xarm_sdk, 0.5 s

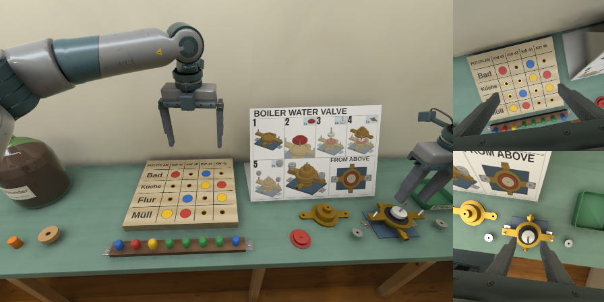R 517 -470 126, 0 -1 -100, 9 -100 1, 52. L 625 114 208, 0 0 -100, 0 -100 0, 128. Base. Camera 141 2 564, 78 4 -62, 4 -100 0
right.set_servo_cartesian([516.8, -469.9, 126.4, 179.7, 0.0, 5.0])
right.set_gripper_position(343)
left.set_servo_cartesian([624.6, 114.1, 208.3, -179.9, 0.1, 0.1])
left.set_gripper_position(850)
base.move(0.0, 0.0, 0.0)

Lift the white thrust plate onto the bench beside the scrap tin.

right.set_servo_cartesian([516.3, -469.1, 75.6, 179.7, 0.0, 4.9])
left.set_servo_cartesian([624.6, 114.0, 208.4, -179.9, 0.1, 0.1])
base.move(0.1, 0.0, 0.0)
